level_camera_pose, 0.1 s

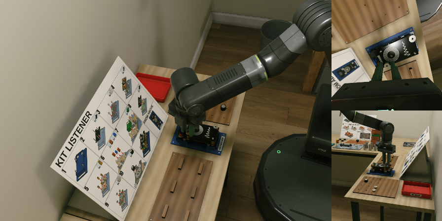R 3 930 660, 0 100 0, 80 0 -60, 21. Camera 995, -6 78 63, 100 8 0
R501733415500600500580500440021

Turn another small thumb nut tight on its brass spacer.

R501733415500600500599500487021
